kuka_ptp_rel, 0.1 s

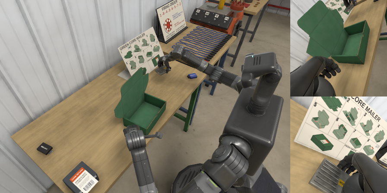R joints 61 39 -32 80 33 -85 35, 634 -370 923, 1 0 -100, 94 -34 1, 64, tips 15 7 124, 21 86 125, 4 86 125, -12 86 122, -27 82 110. L joints 37 56 -14 120 78 -81 -5, 439 247 953, 6 -6 -100, -71 70 -8, 62, tips 15 -8 124, 21 -85 125, 4 -85 125, -12 -86 122, -27 -88 109. Torso joints 249. Base. Camera 104 664 1796, 39 -59 -71, -83 -55 0

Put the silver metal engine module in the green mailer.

R: PTP_REL {A1 -0.04, A2 0.06, A3 0.02, A4 0.26, A5 -0.01, A6 -0.14, A7 0.11}
R: GRIP(48.8)
L: PTP_REL {A1 -0.18, A2 0.14, A3 0.18, A4 0.12, A5 0.11, A6 0.08, A7 -0.01}
L: GRIP(61.9)
SET_base({forward 6.5, left -11.1, turn_left 0.92})
